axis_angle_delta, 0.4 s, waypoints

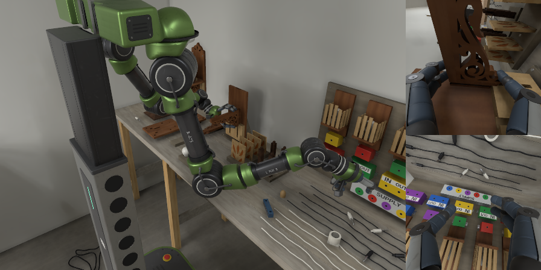R 539 -580 1035, 60 -6 -79, -22 95 -24, 63, tips 0 -41 145, 12 39 146, -12 39 146. L 653 172 967, 31 -95 1, 0 -1 -100, 84, tips 0 51 145, 12 -51 146, -12 -51 146. Base. Camera -332 -938 1711, 50 71 -50, 81 -59 -3

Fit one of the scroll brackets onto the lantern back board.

right position: -0.1 0.0 0.0; gripper: 6.3; thumb: 0.0 0.0 0.1; index: 0.0 0.1 0.1; middle: 0.0 0.1 0.1
left position: -0.1 -0.1 -2.4; rotation: 0.95 0.31 -0.07 0.4; gripper: 7.0; thumb: 0.0 -3.6 -0.6; index: 0.0 3.0 -0.3; middle: 0.0 3.1 -0.3
base: 0.0 0.0 0.0
